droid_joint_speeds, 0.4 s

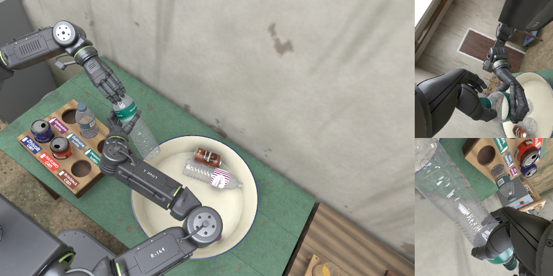R joints 90 33 -87 127 24 -62 -48, 526 26 320, 99 10 7, -3 78 -63, 50, tips 11 9 104, 18 71 106, 4 71 106, -10 72 102, -23 75 92. L joints 89 43 -65 86 144 -72 -80, 503 72 390, 15 -60 -79, 48 74 -47, 47, tips 12 -9 105, 18 -68 106, 3 -68 105, -11 -68 102, -23 -70 92. Torso joints 667. Base. Camera 141 -340 1119, 50 14 -86, 54 -82 18

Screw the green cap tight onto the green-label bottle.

[0.00, 0.00, 0.00, 0.00, 0.00, 0.00, 0.00, 0.57, 0.005, 0.000, -0.001, 0.000, 0.000, 0.000, 0.000, 0.000, 0.000, 0.000, 0.000, 0.000, 0.000, 0.000, 0.000, 0.00, 0.00, 0.00, 0.00, 0.00, 0.00, 0.00, 0.44, 0.000, 0.000, 0.000, 0.000, 0.000, 0.000, 0.000, 0.003, 0.000, 0.000, 0.003, 0.000, 0.000, 0.000, 0.000, 0.000, 0.000, 0.000, 0.000]
